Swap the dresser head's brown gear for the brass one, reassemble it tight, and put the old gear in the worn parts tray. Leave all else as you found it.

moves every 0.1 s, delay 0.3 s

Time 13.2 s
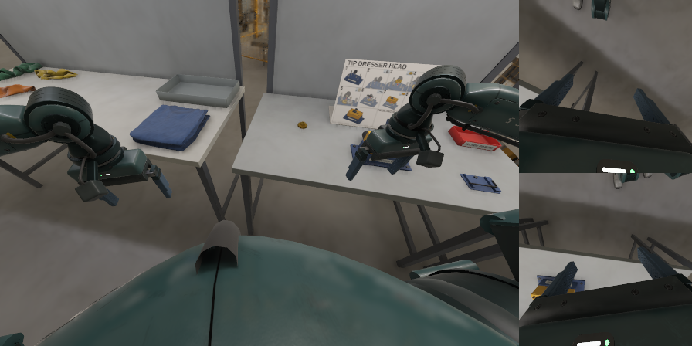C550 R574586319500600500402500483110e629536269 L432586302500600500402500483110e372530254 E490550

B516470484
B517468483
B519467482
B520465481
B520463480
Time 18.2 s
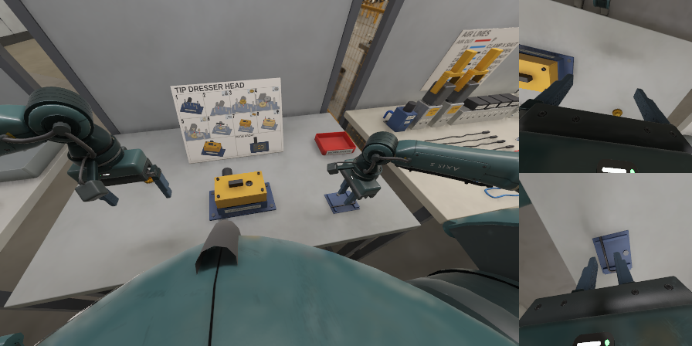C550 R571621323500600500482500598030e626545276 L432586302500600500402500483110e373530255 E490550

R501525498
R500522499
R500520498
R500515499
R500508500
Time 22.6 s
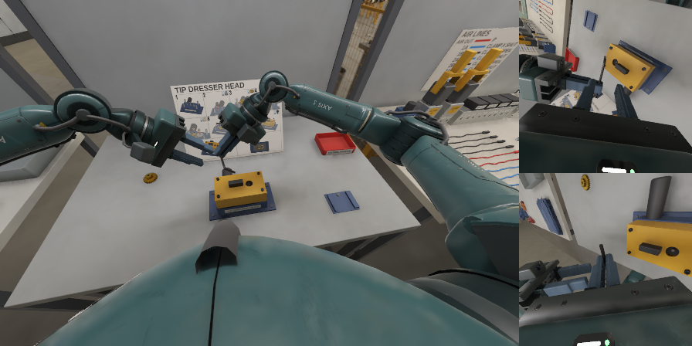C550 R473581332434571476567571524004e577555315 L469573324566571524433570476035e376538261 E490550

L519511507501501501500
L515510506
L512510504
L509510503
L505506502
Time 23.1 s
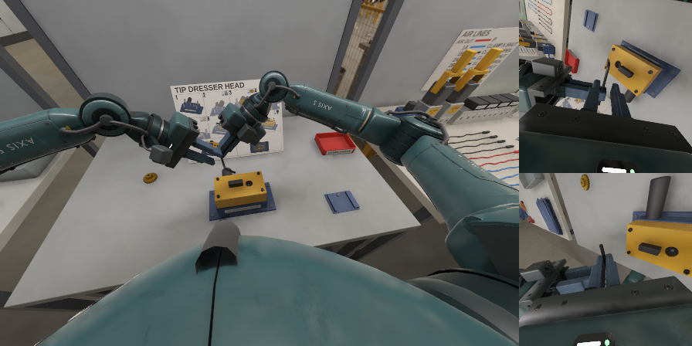C550 R473581332434571476567571524004e577555315 L475577326566571524433570477020e379539265 E490550

L502502501
hold
hold
L500500500500500500480
hold
hold
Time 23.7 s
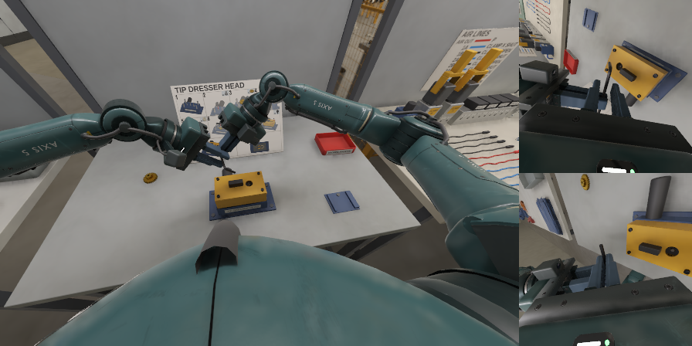C550 R473581332434571476567571524004e577555315 L478580327566571525433570477020e381541269 E490550

hold
hold
hold
hold
hold
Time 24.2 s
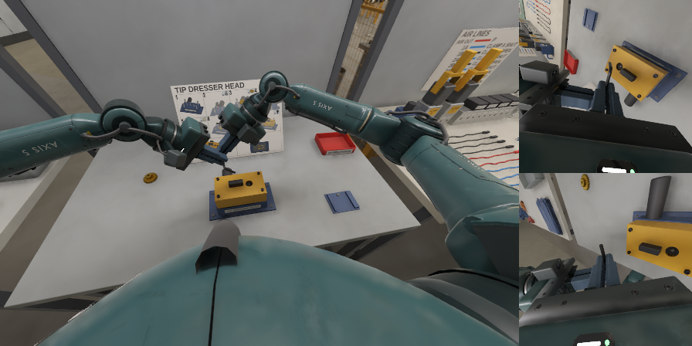C550 R473581332434571476567571524004e577555315 L478580327566571525433570477004e381541269 E490550

R500500500500500500526
hold
hold
hold
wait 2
R506493503
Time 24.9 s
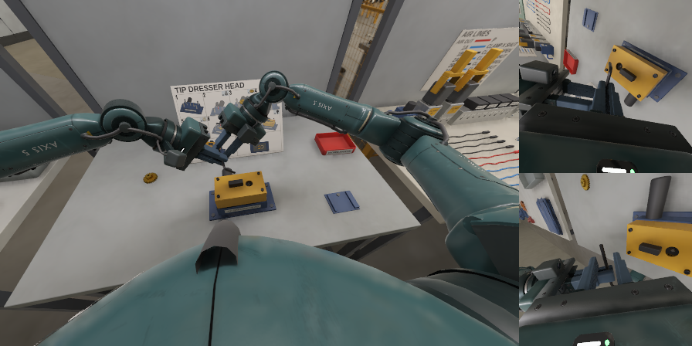C550 R473581332434571476567571524029e577555315 L478580327566571525433570477004e381541269 E490550

R517482507
R528475507501496499500
R535478504501489497500
R540489498503478495500
R548501492506464492500
R554509487508455491500 L506505508498501505500
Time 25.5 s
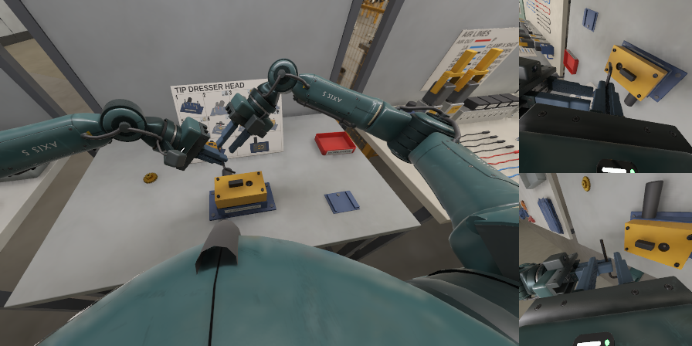C550 R478576334434571475567570524030e581552315 L478580327566571525433570477004e381541269 E490550

R556511486509451491500 L518514520494504515500
R556512489511450492500e506476501 L528521531492506523500e557483555
R557512491513450494500e514463498 L532523535492507526500e570483557
R556510492513451497500 L531522535493506525500e577486547
R553509492512453499500 L530521534494506525500
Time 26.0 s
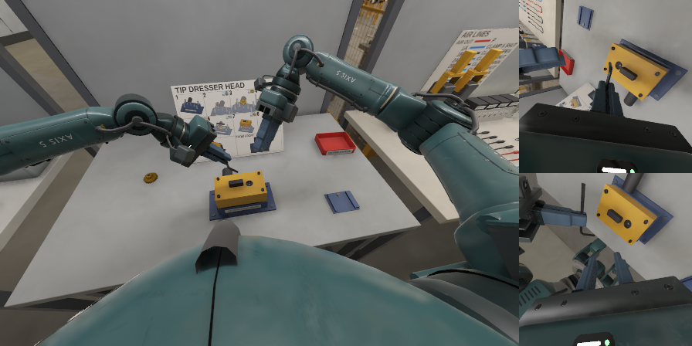C550 R505575330469582452543557570030e583546316 L482583331560578520426563476004e388539277 E490550

R552510494512453501500 L525522530495506526500
R552510495512452504500 L517521522496506526500
R551510494511451506500 L508517513498505521500
R549509494510451508500e548474463 L503509506499503511500e528503501
R547509494508451509500 Le510500500
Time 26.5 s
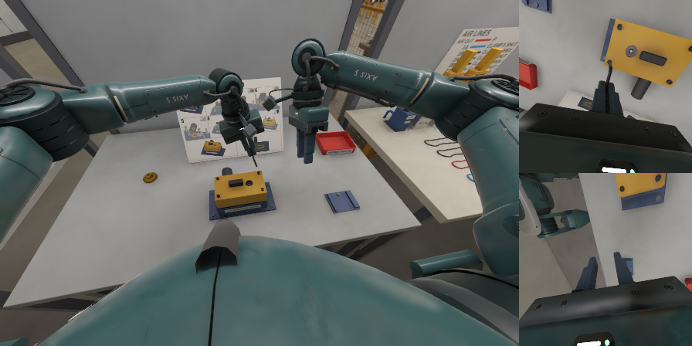C550 R533580326511593465471537588030e594537311 L497594348520598503404520480004e428533299 E490550

R546508493506451511500
R545510492504452511500
R545508493502453512500
R537507492501460510500
R520504495500477505500
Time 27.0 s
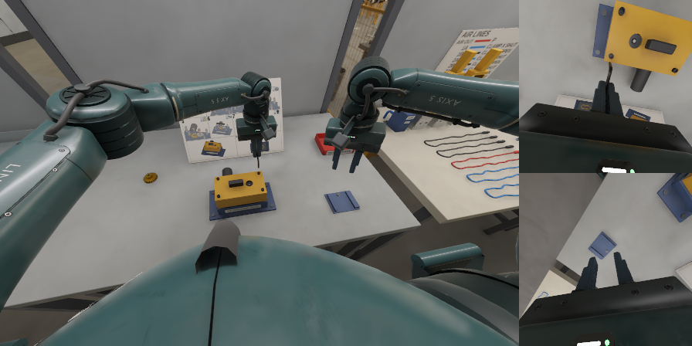C550 R559585323513599494407514535030e618533290 L499599352501600500401501485004e445534301 E490550

R506501499
hold
hold
L500504494501499501500
L500508490501498502500
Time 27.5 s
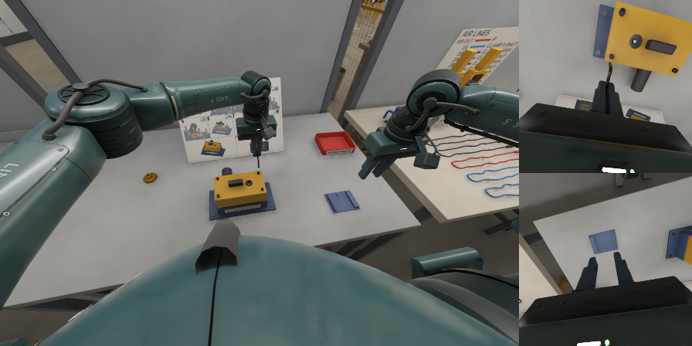C550 R574588320500600500402500482030e630535269 L499599352501600500401501485004e444533301 E490550

L500508493
L500505498
L500504500
L500504500
hold
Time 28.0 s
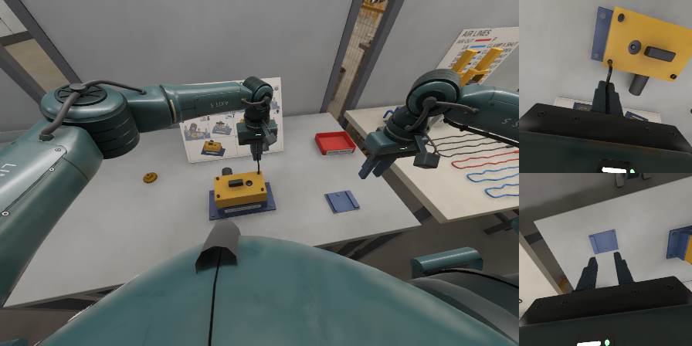C550 R574588320500600500402500482030e630535270 L499601349499600501401499483004e443534301 E490550

hold
hold
L500501500
L499502499500495500500
L493502497500475500500
L488500494500453500500
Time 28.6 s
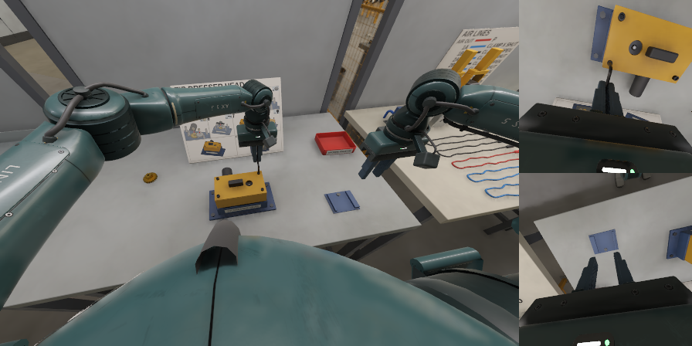C550 R574588320500600500402500482030e629535270 L499603349499600501401499483004e443535301 E490550

L486500490500443500500
L488500487500440500500
L491500485500440500500
L494500483499439500500
L499500482499439500500
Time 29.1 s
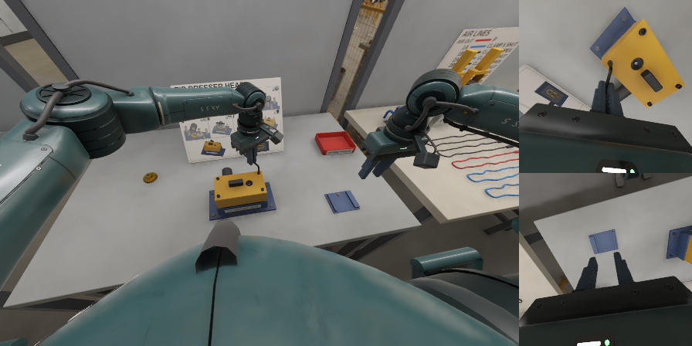C550 R574588320500600500402500482030e630535270 L494603346499600501433500426004e438533301 E490550

L502500483500440500500
L507500484500440500500
L510500485500439499500
L513500488500439499500e507492501
L515500491500440500500
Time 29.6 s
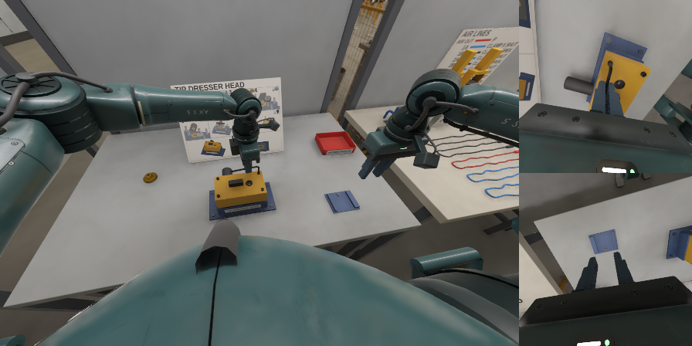C550 R574588320500600500402500482030e630535270 L492603338499600500526500403004e431530300 E490550

L517500495500440500500
L518500499500439499500
L518500503501439499500
L517500507501439500500
L515500510501440500500
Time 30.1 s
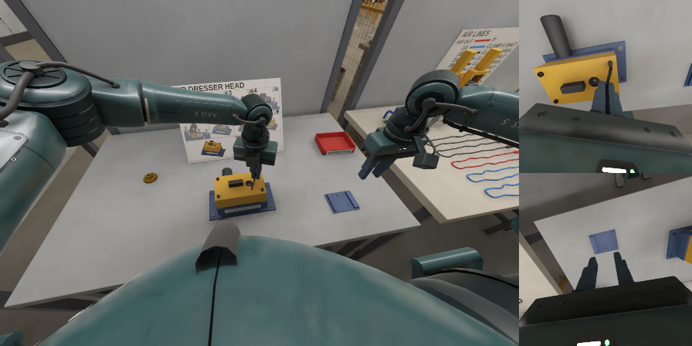C550 R574588320500600500402500482030e629535270 L499603332500600499598500479004e435527300 E490550

L513500513501439500500
L510500516501439500500
L507499518501439500500
L502499519501440500500
L499499518501444500500
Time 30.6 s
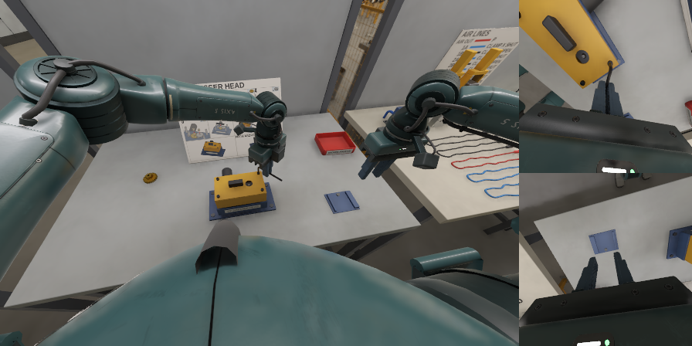C550 R574588320500600500402500482030e629535270 L507603335501600499563500577004e444526300 E490550

L498499511501464501500
L499500504500486501500
hold
hold
L500500499500506500500
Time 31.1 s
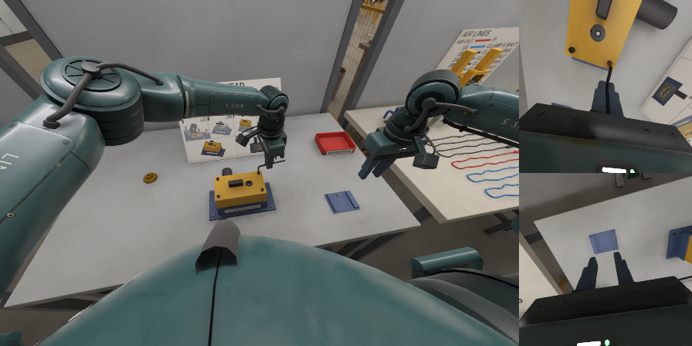C550 R574588320500600500402500482030e629535270 L509603343501600501471499596004e450526300 E490550

L501499498500509500500
L500495498500507500500
L500490499500507500500
L498485499500525500500
L497483497500547500500
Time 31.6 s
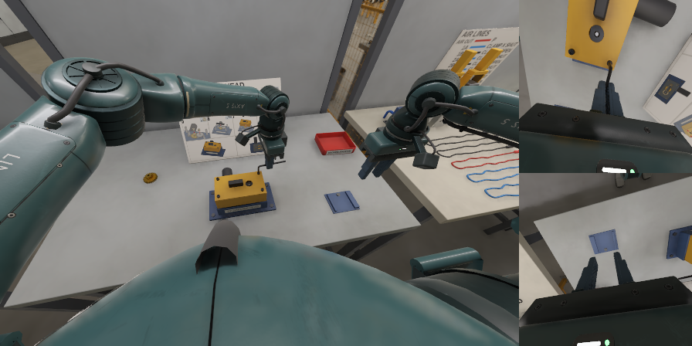C550 R574588320500600500402500482030e629535270 L509603343501600501478500598004e450527300 E490550

L493488495500559500500
L490496494500561500500
L488500493500561500500
L487500493500561500500
L487500493499561500500e484500499
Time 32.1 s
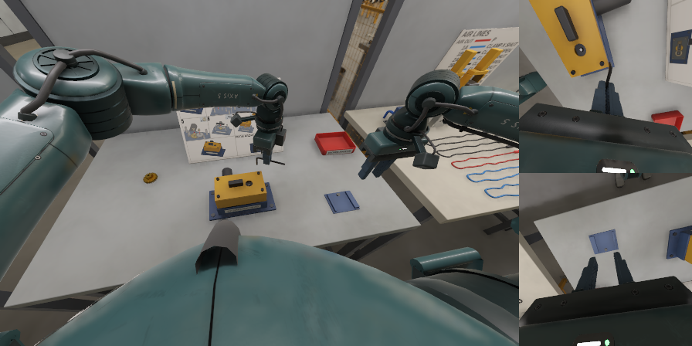C550 R574588320500600500402500482030e629535270 L507596341501600500545499589004e447524300 E490550

L488500493499561500500
L488500493500562500500
L487500493500562500500
L487500493500561500500
L488500492499561500500
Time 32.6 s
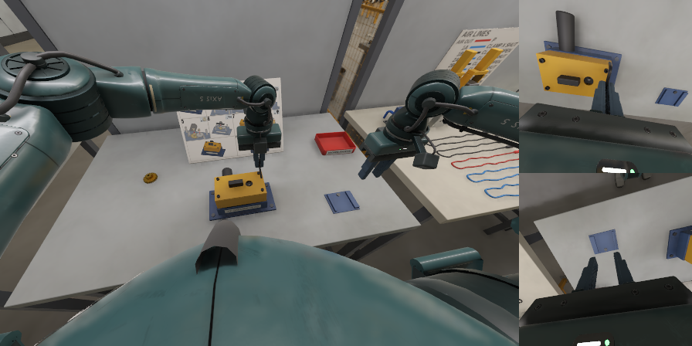C550 R574588320500600500402500482030e629535270 L501596338501600499599499511004e438525300 E490550

L488500493500561500500
L488501493500562500500
L487500493500561500500
L487500493499561500500
L488500493499561500500e488499497
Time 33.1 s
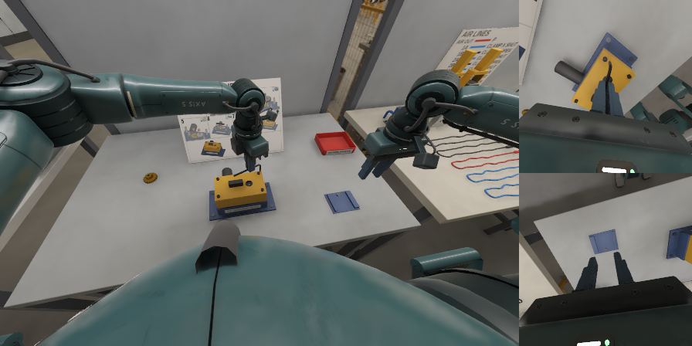C550 R574588320500600500402500482030e629535270 L495596334500600499553500415004e430527299 E490550

L488500493499562500500
L487500493500562500500
L487500493500561500500
L487500493500561500500
L488500493499561500500
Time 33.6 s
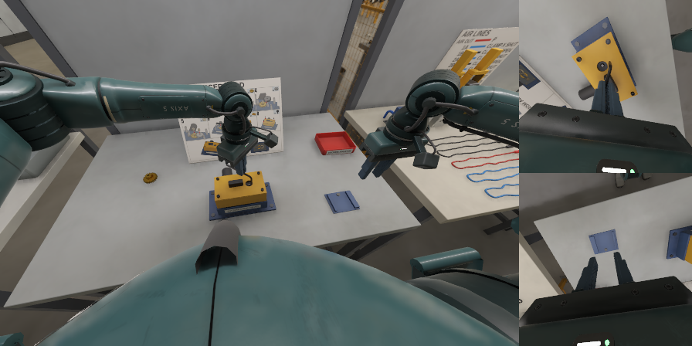C550 R574588320500600500402500482030e629535270 L488596330499600500447499415004e422527297 E490550

L488500493499561500500
L489501494500561500500e488499495
L491506495500561500500
L494510496500557500500
L497508498499537500500
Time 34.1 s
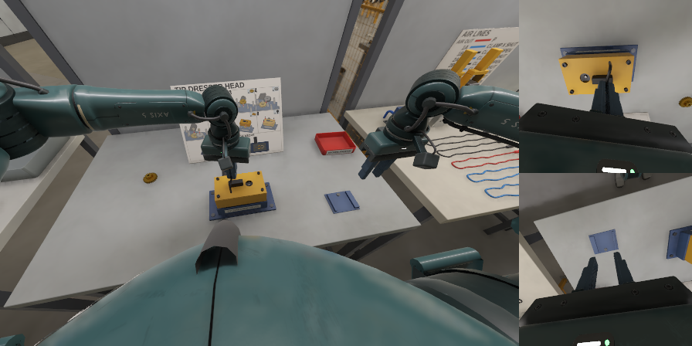C550 R574588320500600500402500482030e629535270 L481596327500600501400499509004e414529295 E490550

L499503500
L500500500500502500500
hold
L500500499500500500500
L498501497499501501500
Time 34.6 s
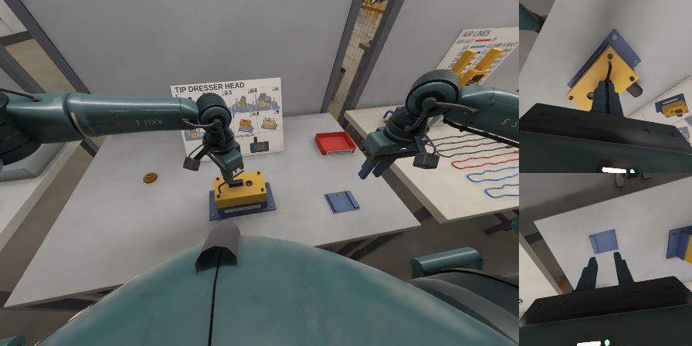C550 R574588320500600500402500482030e630535270 L478599325500600501435500576004e411531294 E490550

L495501494498502501500
L496501495
L498502498
L500504500
L500504500
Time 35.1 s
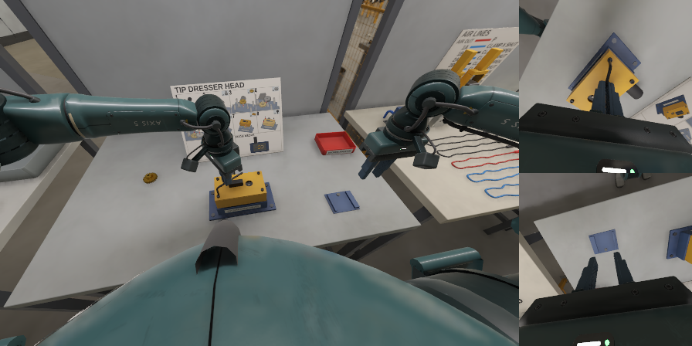C550 R574588320500600500402500482030e629535270 L477600324499600499437500577004e411531293 E490550

L500503500
hold
L500500500
hold
hold
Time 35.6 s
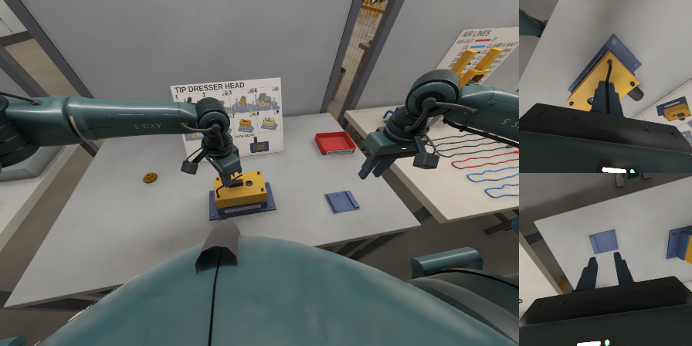C550 R574588320500600500402500482030e629535270 L477601323499600499437500577004e410531293 E490550

L500500500
L499501501500496500500
L494501505500476500500
L488501508500453500500
L484501507500442500500
L482501504500440501500e489496494
L482501500500440501500e488494493
L482501496500440501500
